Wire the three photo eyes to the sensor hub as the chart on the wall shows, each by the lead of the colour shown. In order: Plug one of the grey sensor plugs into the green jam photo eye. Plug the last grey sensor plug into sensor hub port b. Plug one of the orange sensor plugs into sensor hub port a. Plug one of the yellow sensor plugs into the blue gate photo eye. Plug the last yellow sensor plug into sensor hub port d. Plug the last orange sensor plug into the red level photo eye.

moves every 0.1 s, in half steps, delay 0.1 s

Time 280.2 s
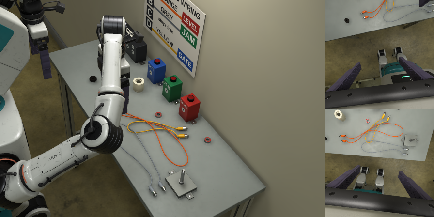C545 R478728482500600500547500412128e476694414 L415722510500600500547500412128e376690564

hold
B505500494
B517500481
B532499463
R508504501 L508502501 B545498449
B551497442
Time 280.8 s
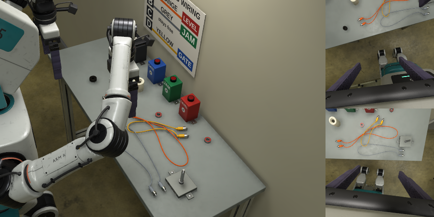C545 R488728477501600500540500408128e480694412 L428722511501600500540500408128e389690567

R502500498 B551497442
B545498449
B533499461
B518499479
R494498501
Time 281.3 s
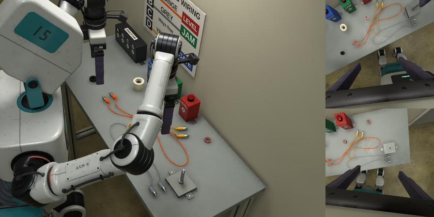C545 R515728464500600500522500402128e494694400 L463722509499600500522500402128e437690571

hold
hold
hold
hold
hold
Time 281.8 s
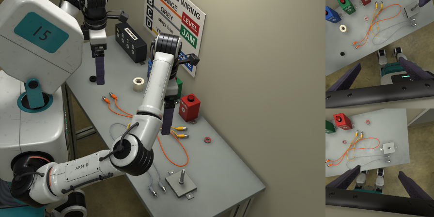C545 R515728464500600500522500402128e495695400 L462722508500600500522500402128e439690571

hold
R500496500 L500496500
R500484500e500484500 L500484500e500484500
R500470500e500468500 L500470500e500468500
R500456500e500458500 L500458500e500458500
R500448500e499454504 L500448500e499454496
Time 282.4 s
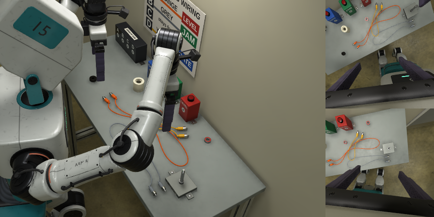C545 R515723464500600500522500402128e495691400 L462717508500600500522500402128e439686570

R500450500e499456504 L500450500e501456496
R500460500e500460500 L500460500e500460500
R500464500e500460498 L500464500e500460502
R500460500e500458500 L500458500e500460500
R500460500e500460500 L500460500e500460500
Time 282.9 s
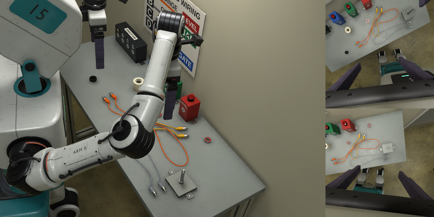C545 R515710464500600500522500402128e495679400 L462704509500600500522500402128e439674570

R500468500e502464498 L500468500e500462502
R500480500e503474493 L500480500e501472504
hold
hold
hold
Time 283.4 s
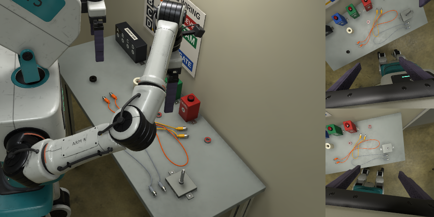C545 R514704464500600500522500402128e495671400 L462698508500600500522500402128e439666571

R500498500
hold
R501500496 L507510491500502500460e500496498
R500500486 L523532476498508498460e501492494
R502500469e489488467 L541554460498516498460e506490487
R503500451e478480449 L555574446495524497500e527502480
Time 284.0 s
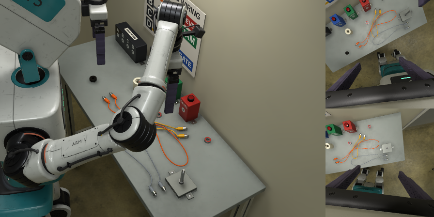C545 R515704463500600500522500402128e495671398 L465702506500600499519499402128e439665570

R502498433e472478435 L562584439493528495500e549520477
R504498417e463478425 L564588436493532493500e561532475
R505500406e454478418 L566588436493534493500e562538471
R505500396e448482419 L565588434493536491500
R504498388e450494420 L565588434493538491460e566556466
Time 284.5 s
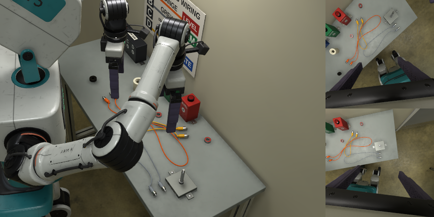C545 R516704443500600500522500402128e486665380 L481724490503600495492495400107e453671563

R504498386e453502424 L565588434493540491460
R506500386e457512429 L565588434492540489460
R506500386e467524436 L565588434494540489473
R505500392e474532443 L565588434494540489500
R506500400e473526453 L567588434494538487500
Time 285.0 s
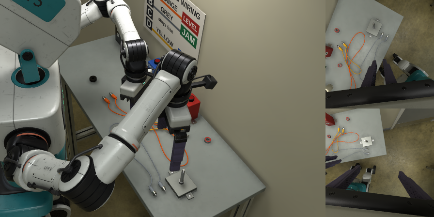C545 R518704412500600501522501402128e474667358 L499749473507599488455492411021e469686552

R505500410e469512464 L566588438494536487500
R503498425e466502475 L562590440494534489500
R502498441e471498482 L558596443496530488500
R502498459e482498490 L549600450496526488500
R503500477e491498495 L535594465497520490500
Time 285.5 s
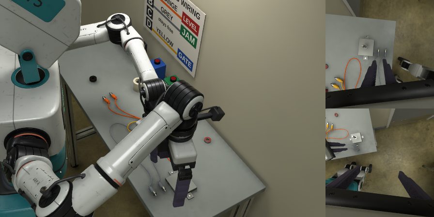C545 R519704389500600501522501402128e466671348 L517775456511598481427495432021e479702537

R501500492 L519576481497512492500
L509550493499506494500
L504522497500502498500
hold
hold
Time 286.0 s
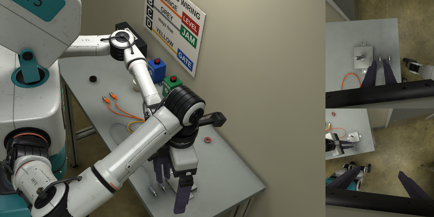C545 R519704386500600500522500402128e465671347 L522792451513597478420498441021e480713532

hold
L498526500500502498500
L494550499501506496500
L496552499
L498540500
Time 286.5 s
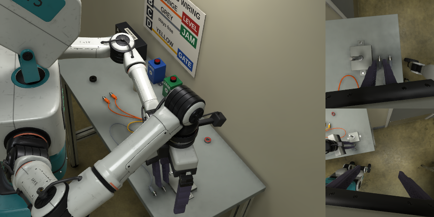C545 R519704386500600500522500402128e465671347 L521799450514597478418499443021e480716531

L500522500
L500508500
hold
hold
L500498500500500500479
hold
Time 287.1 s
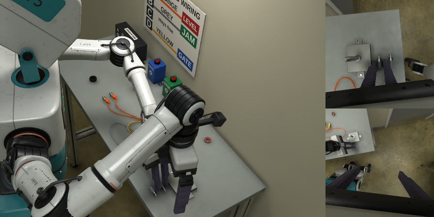C545 R519704386500600500522500402128e465671347 L521803451515597478418500442021e480719531

L500500500
hold
L500496500
L500478500
L500458500
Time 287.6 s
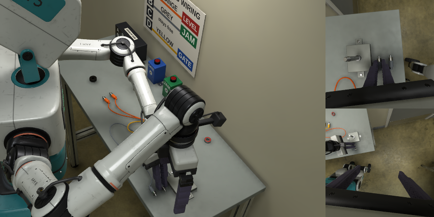C545 R519704386500600500522500402128e465671347 L521803451515597478418500442013e480718531

L500450500
L500454500
L500472500
hold
hold
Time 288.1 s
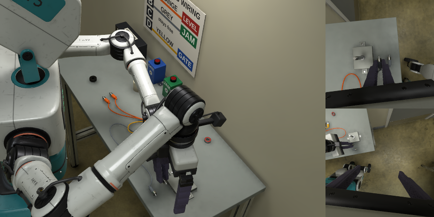C545 R519704386500600500522500402128e465671347 L521792451515597478418500442013e480713532

L500500500
L500496502
L501472508500494500500
L500448516500486502500
L500442538503480504500
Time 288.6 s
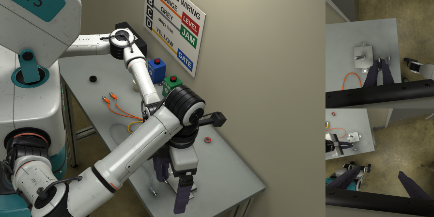C545 R519704386500600500522500402128e465671347 L521789451515597479419500441013e480711533

L499450563503474506500
L499466589503466506500
L498482609503460506500
L497492618503456506500
L497498620505454505500e464482574
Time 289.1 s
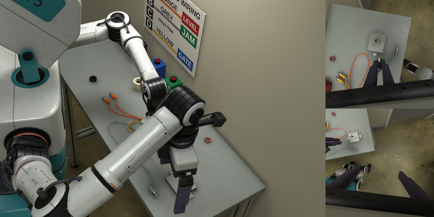C545 R519704386500600500522500402128e465671347 L521778471517597485439498420013e475703548

L497500622505450505500e461482568
L497500620505448503500
L497502620504448501500
L499502619504450501500
L499500621502450500500
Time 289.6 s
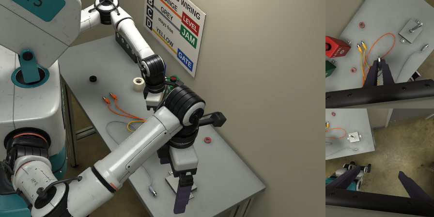C545 R519704386500600500522500402128e465671347 L519778505518598496484499401013e464700568

L497500620502450498500
L497500620504452497500e446494548
L499502619503456495500
L500510613503460495500
L497522606501464496500
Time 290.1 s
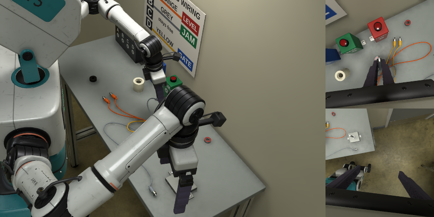C545 R519704386500600500522500402128e465671347 L518778538520598507530500405013e448700582

L498538585501472496500
L499550563502480498500
L499554535502488498500
L500550512
L501530504
